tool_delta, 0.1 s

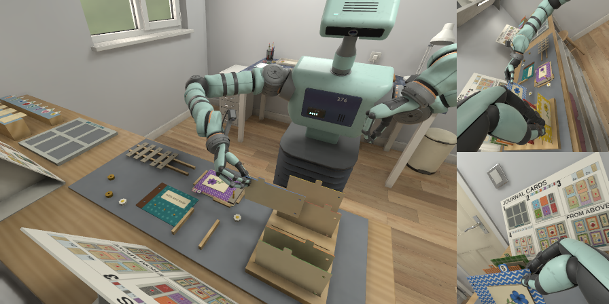R 52 367 396, 83 36 -43, -50 12 -86, 0, tips 12 37 104, 18 44 105, 2 43 106. L 366 293 479, 0 100 0, 100 0 6, 0, tips 12 -34 104, 18 -42 105, 4 -41 105. Base. Camera 1345, 1 58 81, 100 -2 0

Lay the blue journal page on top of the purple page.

R491500457503498513500t505533479i498479488m503486491 L499500499500500500500t501496499i500503499m500501500 B500500500
